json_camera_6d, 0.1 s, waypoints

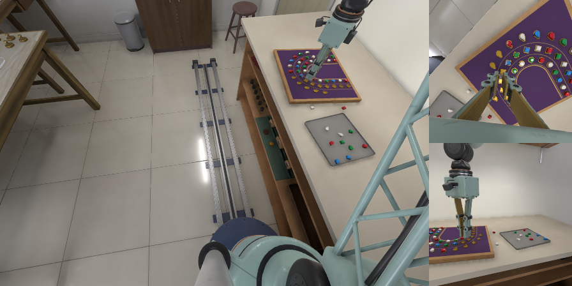R 463 -328 802, 1 49 87, 65 -66 37, 11. Base. Camera 625, 0 -47 -88
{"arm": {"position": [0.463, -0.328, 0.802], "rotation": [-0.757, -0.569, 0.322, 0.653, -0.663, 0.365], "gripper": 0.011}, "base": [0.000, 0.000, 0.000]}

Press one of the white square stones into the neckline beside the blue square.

{"arm": {"position": [0.460, -0.333, 0.809], "rotation": [-0.744, -0.586, 0.319, 0.668, -0.657, 0.350], "gripper": 0.000}, "base": [0.000, 0.000, -0.001]}
